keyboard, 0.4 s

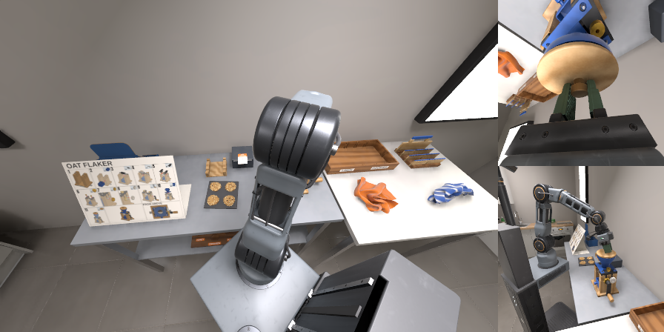R 230 459 521, 14 94 30, -91 0 42, 22. Base. Head -44 49. Camera 742, 0 76 65, 100 0 0

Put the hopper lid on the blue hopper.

> f6 x22
